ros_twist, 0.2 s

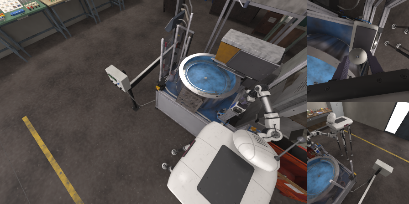R 768 45 254, 2 0 -100, -88 -47 -1, 45. Base. Camera -214 325 1235, 34 33 -88, 68 -73 -1

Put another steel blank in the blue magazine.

twist: {linear: {x: -0.036, y: -0.232, z: -0.001}, angular: {x: -0.01, y: 0.03, z: -0.33}}
gripper: {position: 0.034}
cmd_vel: {linear: {x: 0.000, y: 0.000}, angular: {z: 0.00}}
